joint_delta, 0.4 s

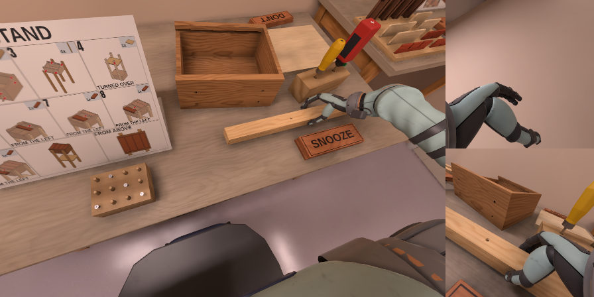R joints -16 74 24 111 109 -53 22, 442 -427 750, -1 42 -91, 100 2 0, 34, tips 12 15 105, 16 62 105, 3 62 105. L joints 107 87 -28 102 98 -79 56, 572 263 1275, 68 -19 -71, -68 18 -71, 64, tips 13 -1 104, 18 -78 105, 3 -78 106. Torso joints 110. Base. Head -19 47. Camera 227 -27 1184, 37 -22 -90, -31 -95 10

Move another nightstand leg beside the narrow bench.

R469524565514537472527485t503533488i500477493m501487496 L499500500500500501500501t499501500m500499500 B500500500
